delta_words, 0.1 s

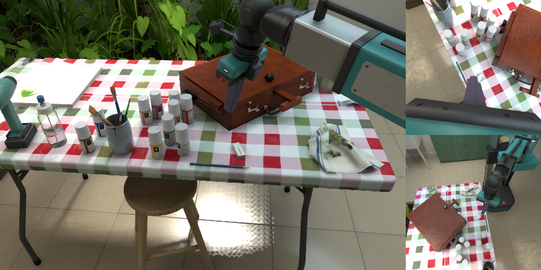R 48 483 738, -19 96 19, 67 -2 74, 0. Camera 665, -3 61 79, 100 5 0

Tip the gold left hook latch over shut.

R right 35 down 4 away 43 tipaway 3 cw 8 tipleft 3 open 1
